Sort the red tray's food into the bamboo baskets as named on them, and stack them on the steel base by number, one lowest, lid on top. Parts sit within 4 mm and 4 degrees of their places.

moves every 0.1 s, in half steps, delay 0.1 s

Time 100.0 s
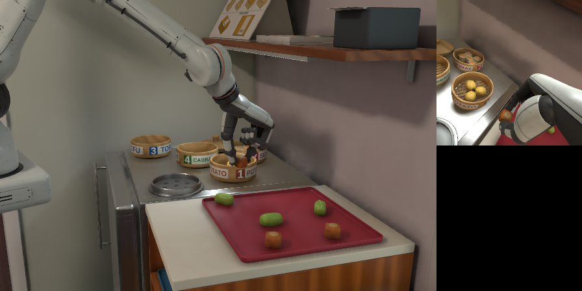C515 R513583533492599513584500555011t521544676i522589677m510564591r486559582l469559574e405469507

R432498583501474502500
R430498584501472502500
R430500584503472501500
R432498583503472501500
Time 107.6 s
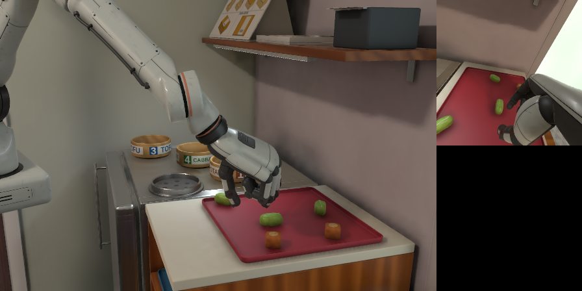C515 R519590472502595532600500493025t521534676i522599678m509562605r486557594l470556585e407474486

R535506437497512499500
R524508456
R516508474
R508504488
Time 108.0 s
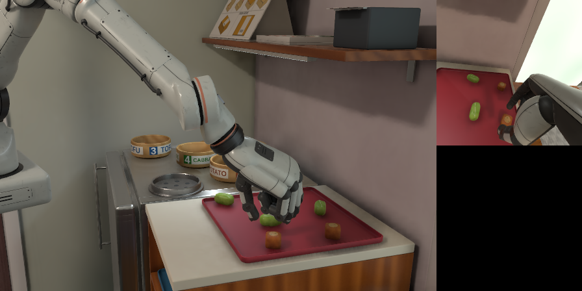C515 R527592457504595531599501483025t521534676i522599678m509562605r486557594l470556585e412481480

hold
hold
R499498503499500498500
hold
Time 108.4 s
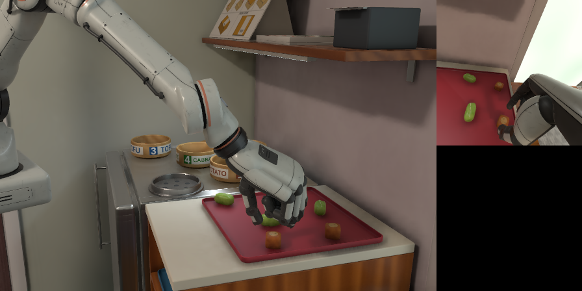C515 R528593455505595530598501483025t521534676i522599678m509562605r486557594l470556585e413482479

hold
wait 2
R497498503
hold
R497498503
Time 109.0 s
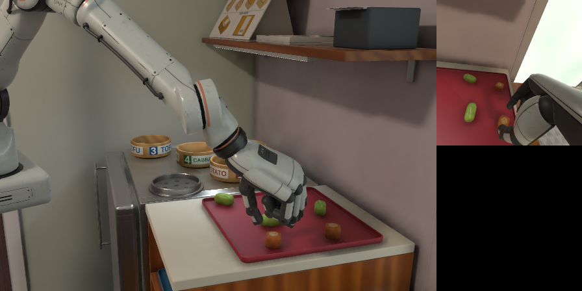C515 R528593456505595530599500483025t521534676i522599678m509562605r486557594l470556585e413482480

hold
hold
hold
R498516501
R497534499
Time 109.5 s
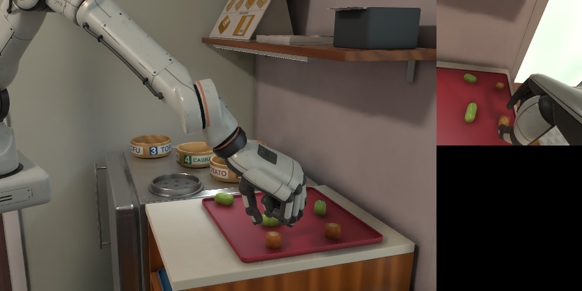C515 R528593456505595530599500483025t521534676i522599678m509562605r486557594l470556585e413482480

R497540499
R498532501t500503500i500498500
R498520501t500505500i500496500
R498510501t500505500i500496500
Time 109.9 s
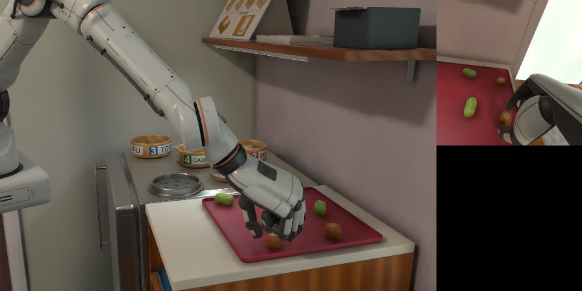C515 R528601456505595531599500483023t521535676i522598678m509562605r486557594l470556585e416485478

Rt500504500i500495500
Rt500503500i500495500
Rt500503500i500495500
Rt500503500i500495500
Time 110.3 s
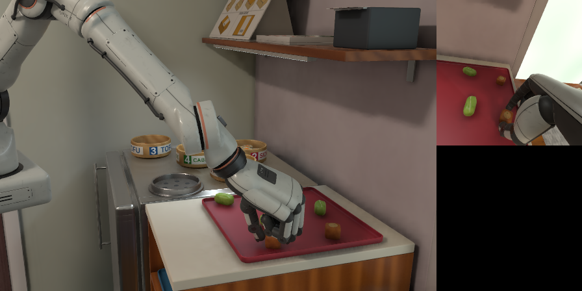C515 R528602456505595530599500483016t522540676i522592678m509562605r486557594l470556585e416485478

Rt500501500i500498500
Rt500504499i500495499m500500497r500501497l501500498
R496496501t500505498i500495498m500499495r500500496l501501496
R496480501t500507498i500493498r500500496
R498460501t500507499m500500495r500500496l501501496
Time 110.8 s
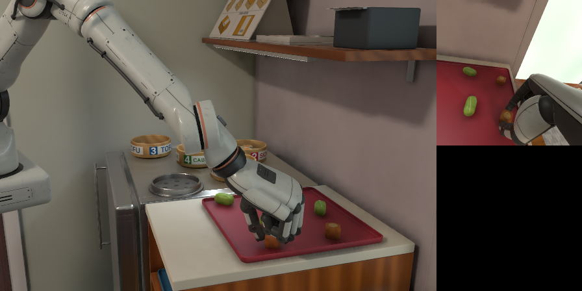C515 R528601456505595530599500483013t522541676i522590678m509562602r486557591l470556582e416485478

R498448501i501494499m500500495r500500496l500501497
R497440503r500501496l500501497
R495426510m500500496r500501496l500501497
R492414518498500501500m500500496r500501496l500501497
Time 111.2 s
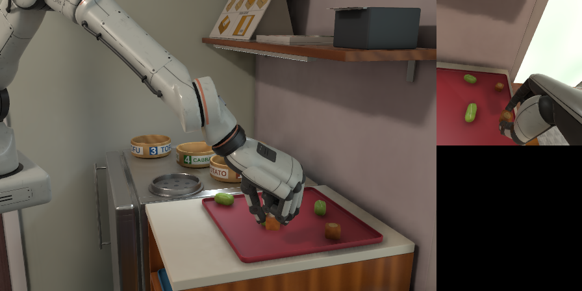C515 R528590456505595530598500482011t521543676i522589678m509562596r486558586l470558578e413481480

R481416540494500502500
R470424561492500501500m500501497r500501497l500500498
R461452582492500501500
R456480597491500504500t501506499i501494499r499502498
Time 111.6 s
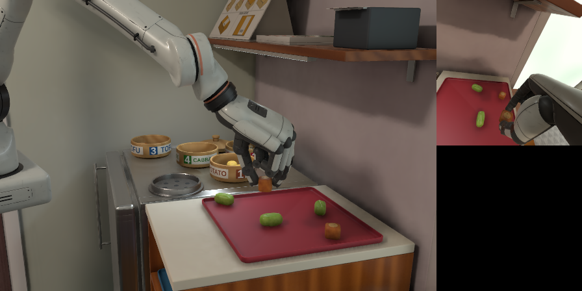C515 R523573466506596526598499482011t521543676i522588678m510563592r486559582l469558575e403471488

R454498602491498504500
R452502603491498504500
R452504601491500504500
R452504601491500504500
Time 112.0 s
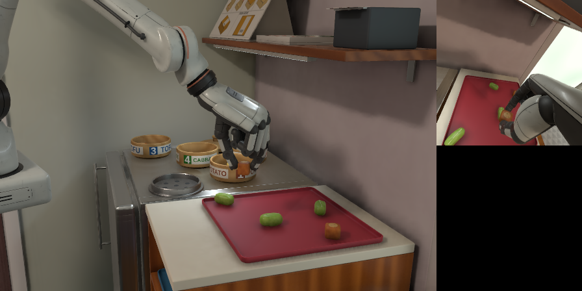C515 R513573487504598518598500481011t522544677i522588678m510563591r485560581l469558574e392462499

R455504597491498504500
R457504592493498503500
R459502587493500503500
R460502584493500503500
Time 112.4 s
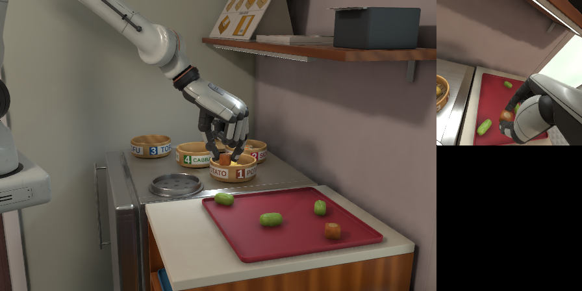C515 R503574507503599511598499481010t522544677i522588678m510563591r485560581l469558574e382458507

R461502586493500503500
R458504590493500503500
R456504590493500503500
R455506593493500505500
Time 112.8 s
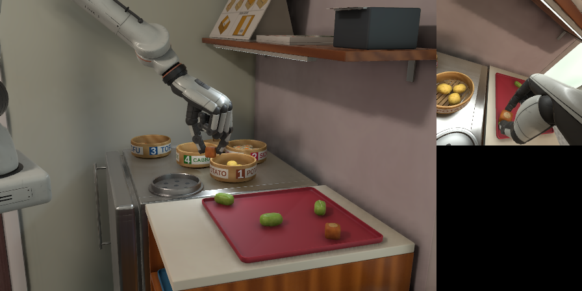C515 R494575526502600504598499481010t522544677i522588678m510563591r485560581l469558574e375456512

R455506597495500504500
R454508596503498501500
R453506594509496501500
R451506594512496502500
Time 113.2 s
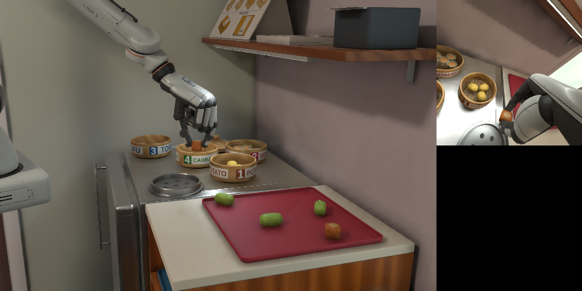C515 R485576547501600502598499481010t522544677i522588678m510563591r485560581l469558574e371456515

R453506594512496502500
R453506594513496499500
R453506594513496499500
R452508592512496502500
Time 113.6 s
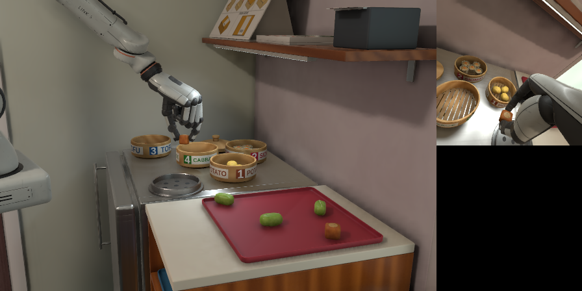C515 R475577568503600510599499484010t522544677i522588678m510563591r485560581l469558574e368455517

R452508592512496502500
R452506592512496502500
R453506594512496502500
R455506593513496499500
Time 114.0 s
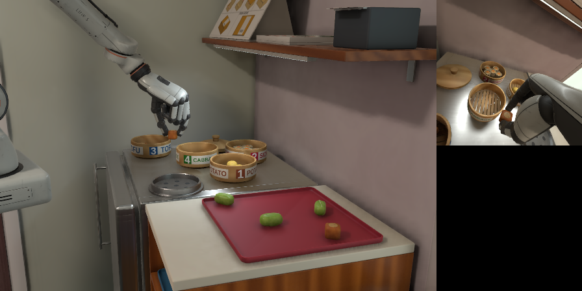C515 R464579590502599517599500487010t522544677i522588678m510563591r485560581l469558574e368456520

R454508591513496499500
R453506594512496502500
R453506594512496502500
R455506593511498500500
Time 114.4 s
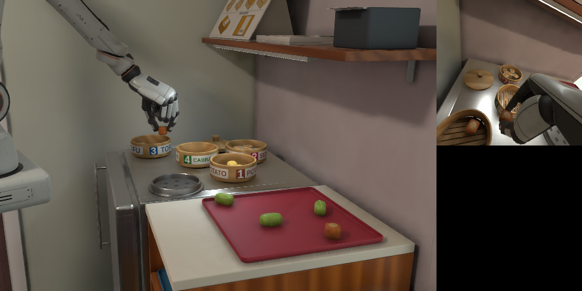C515 R454580611503597524599500489010t522544677i522588678m510563591r485560581l469558574e370457527

R455510589511498500500
R456516586
R464522572504498500500
R476530553504498500500
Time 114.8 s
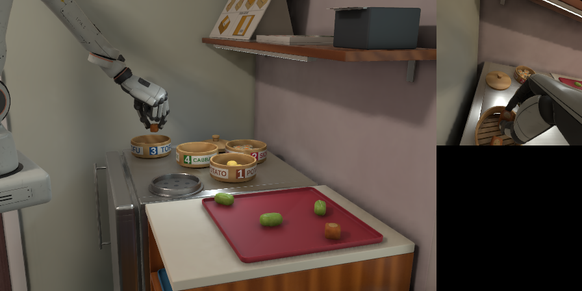C515 R444583631503596529600500490010t522544677i522588678m510563591r485560581l469558574e371460537

R486536529
R493542509
R498546501
R500544496
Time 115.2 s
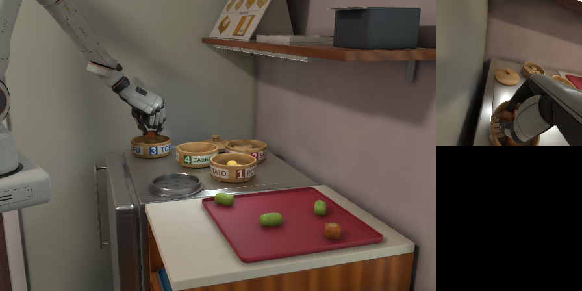C515 R441592638503595530600500491010t522544677i522588678m510563591r485560581l469558574e373464546

R500536496t500504499i500496499
R500524496t500501500i500499500
R500514496t500499500i500501500
Rt500498500i500501500
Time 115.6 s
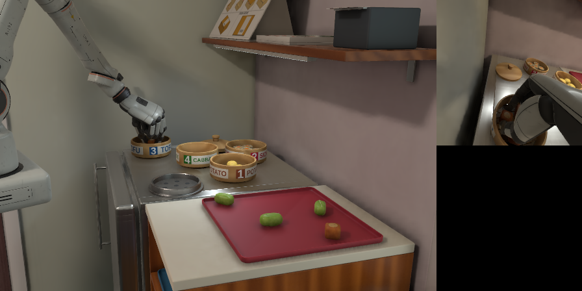C515 R441599638503595531600500491011t522543677i522589679m510563591r485560581l469558574e375466550

Rt500498500i500502500
R499498498t500498500i500503500
Rt500495500i499506500m500500503r500499502l500499502
Rl500500504
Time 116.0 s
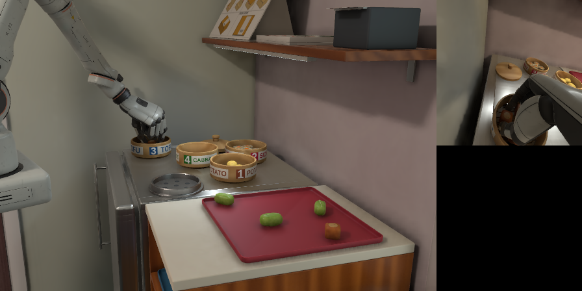C515 R442600638503595531600500491015t521541677i522592679m510563591r485560581l469558574e376467551

Rt500498500m499499510r500498509l500500505
R502498493l501500505
Rm499501506r500500505l501499503
Ri500499499m500500503r500500503l500500502
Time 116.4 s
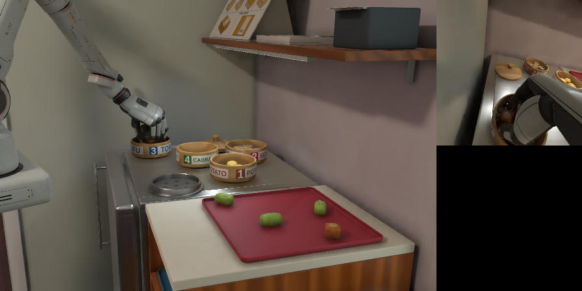C515 R442600637503595531600500491020t521537677i521597679m509562601r486558590l469558580e376467551

Rm500500503r500500503l500500502
Rm500500503
Rm500500503r500499502l501499501
R499486498l501499501
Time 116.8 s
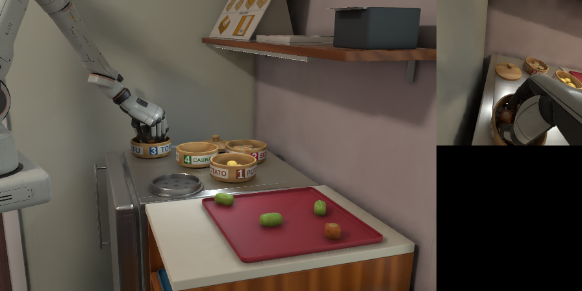C515 R442600637503595531600500491020t521538677i522596678m509562604r486558593l469557583e376467550

R501468497t500499500i500501500
R503454492t500496500i500503500l501499501
R506450487l501499501
R518458469
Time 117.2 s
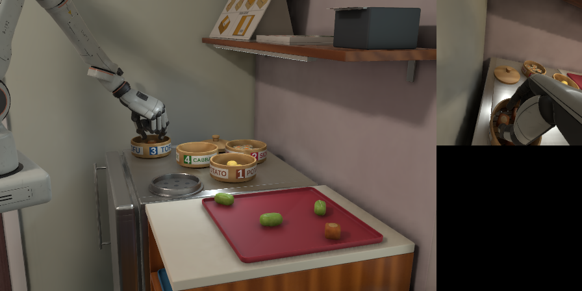C515 R442593636503595531600500491023t521535677i522598678m509562606r486557594l470556584e374464547

R537472447498500501500
R552484426
R557492415496502501500
R560494412496504500500
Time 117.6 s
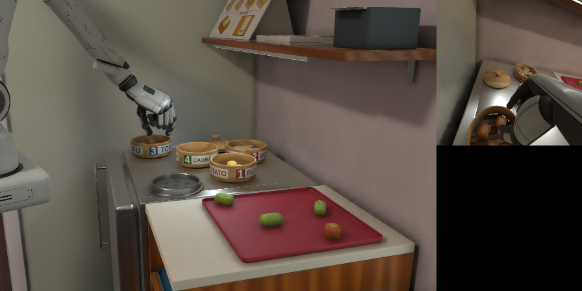C515 R451588624502595530600500491025t521534677i522599678m509562606r486557594l470556584e374461538

R561496414496504500500
R560498412494504500500
R562498411494504500500
R560498412494504500500
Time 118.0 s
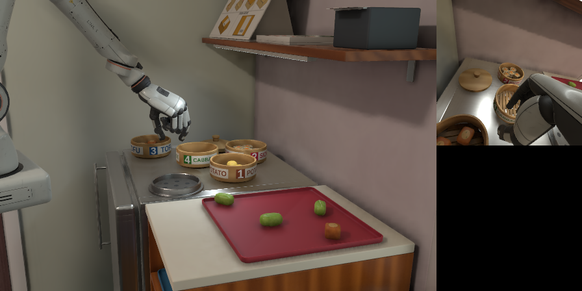C515 R464587605502597526599501488025t521534677i522599678m509562606r486557594l470556584e376459531

R560498412493504498500
R560498412493504498500
R560498412494504500500
R561498414494504500500
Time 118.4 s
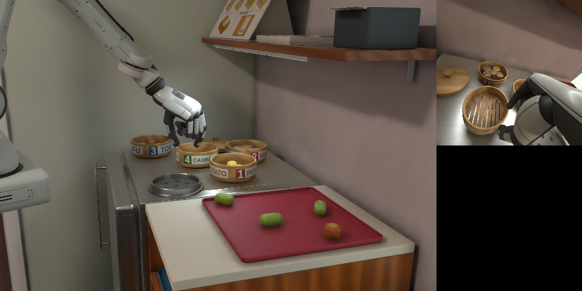C515 R478588585502598522599501486025t521534677i522599678m509562606r486557594l470556584e379459526

R561496414493504498500
R561496414493504498500
R561496414493504498500
R560498412493504498500
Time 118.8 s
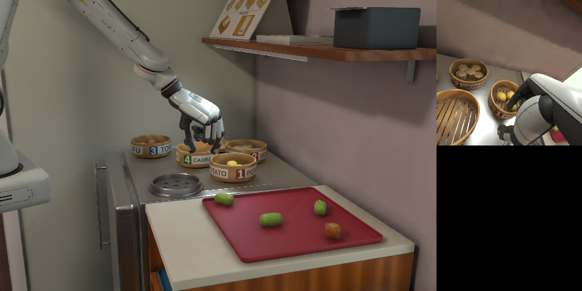C515 R491588566501598517599501484025t521534677i522599678m509562606r486557594l470556584e383459523

R561496414493504498500
R561494414494504500500
R561496414494504500500
R561496414493504498500
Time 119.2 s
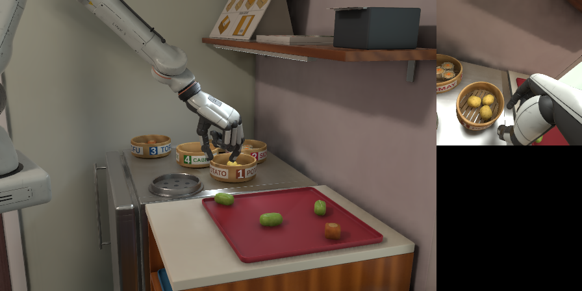C515 R505588547501599513598502482025t521534677i522599678m509562606r486557594l470556584e390462519

R561496414493504498500
R560496412493504498500
R560496412493504498500
R561496414493504498500
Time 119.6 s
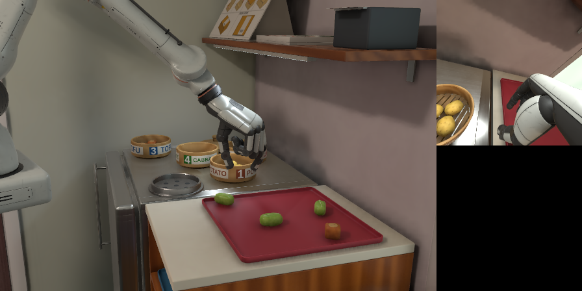C515 R518588528500600509598502479025t521534677i522599678m509562606r486557594l470556584e399465515

R561496414491504499500
R561498414491502499500
R559498415493502498500
R559498415493504498500
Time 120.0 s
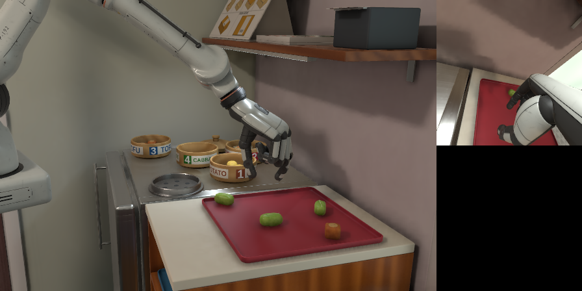C515 R531588509500600504597501478025t521534677i522599678m509562606r486557594l470556584e408471510

R559498415493504498500
R561496414
R560496412497498497500
R558500413497496497500
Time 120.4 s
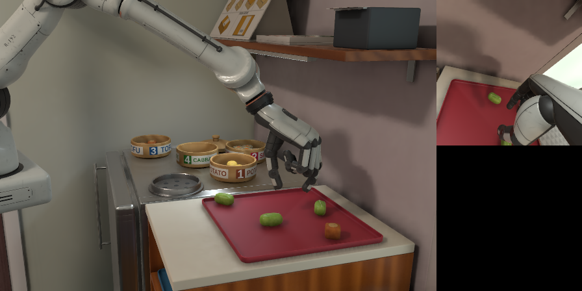C515 R545587489499600501597501476025t521534677i522599678m509562606r486557594l470556584e418479504

R557502415497496499500
R552506426499496498500
R542512438
R528518457499500496500
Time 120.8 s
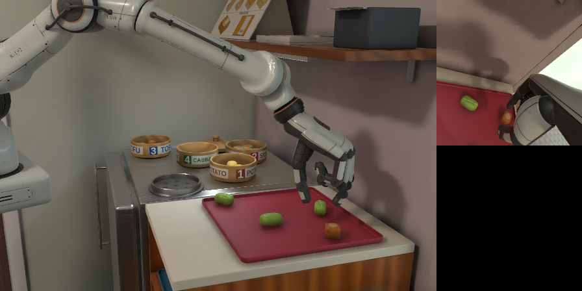C515 R557589472498600501598502480025t521534677i522599678m509562606r486557594l470556584e428492495

R516520476
R508514493
R502506499
hold
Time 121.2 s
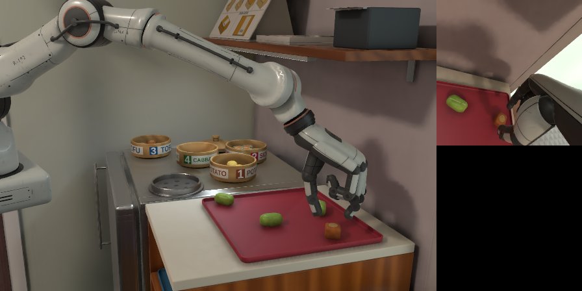C515 R561593467499600500598501480025t521534677i522599678m509562606r486557594l470556584e432499492

hold
hold
hold
R495496504
hold
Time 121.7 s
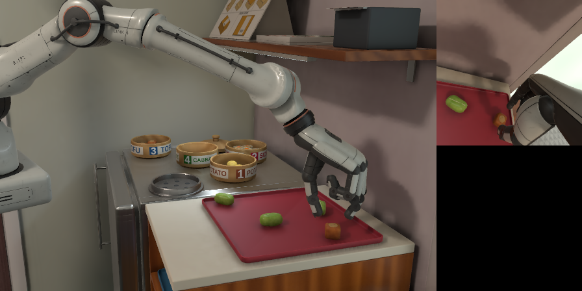C515 R561593467500600500598500479025t521534677i522599678m509562606r486557594l470556584e432499492

hold
R496498501
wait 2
R499516498
R500534496
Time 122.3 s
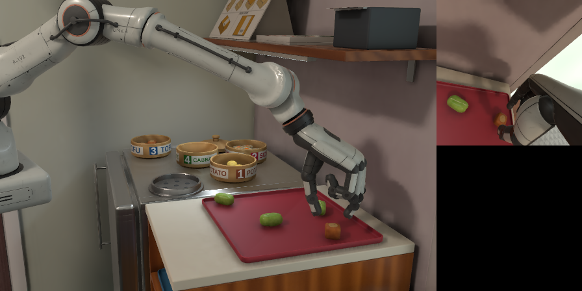C515 R561593467500600500598500480025t521534677i522599678m509562606r486557594l470556584e431498492

R499540496
R497528499t500504500i499498500
R496516501t500506500i499496500
R496508501t500506500i500496500
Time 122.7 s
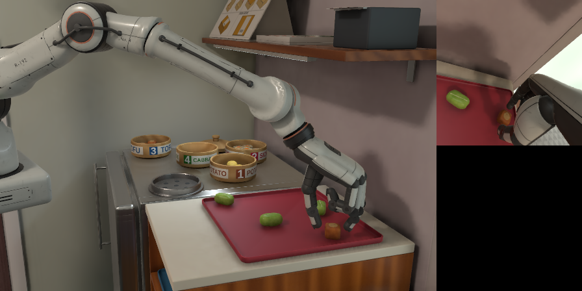C515 R561601466500600500598500480024t521534677i522599678m509562606r486557594l470556584e433502491

Rt500505500i500495500
Rt500505500i500495500
Rt500504500i500495500
Rt500504500i500495500
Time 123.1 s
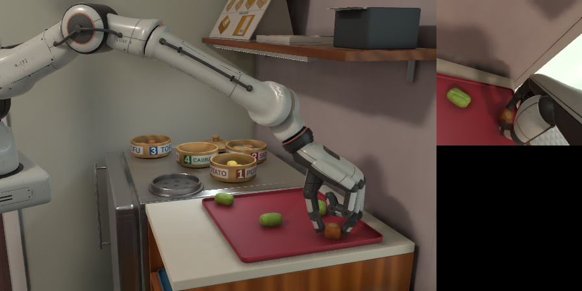C515 R561602467500600500598500480015t521541677i521594678m509562605r486557594l470556584e433502491

Rt500502499i500497499m500500499
Rt501506498i501494498m500500496r500500496l500501497
R498494501m500499495l501501496
R498478501t500507499i500494499m500500495r500500496
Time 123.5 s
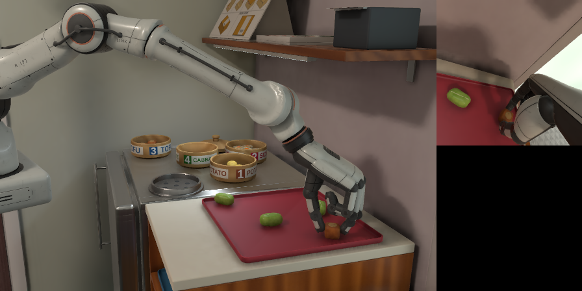C515 R561602467500600500598500480012t522543676i522591678m509562603r486557592l470556582e433502491

R498458501t500507499i500494499m500500495r500500496l501501497
R496444501m500500495r500500496l500501497
R490440508m500500496r500501496l500501497
R475440529m500500496r500501496l500501497
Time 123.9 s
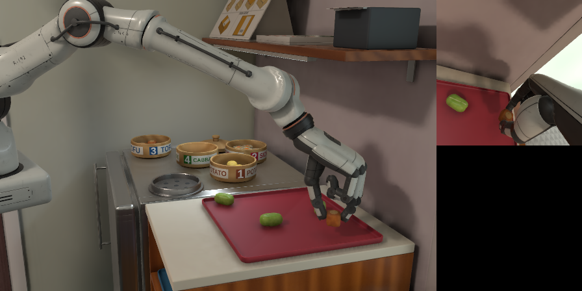C515 R561593467500600500598500479010t521544677i521590678m509562597r486557587l470557578e432499492

R458444553500498500500
R444462571m500501497r500501497l500501497
R433480582501496502500
R429494588i501494499m500501498r500502498
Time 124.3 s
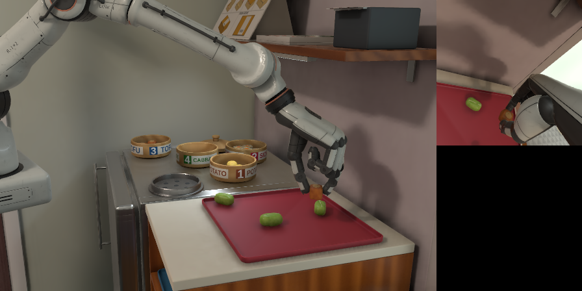C515 R551584479501600500598499481010t521545677i522590678m509562593r486558583l469559575e423486497

R429498588501496502500
R427500589501494502500
R429498588
R428498591501496504500
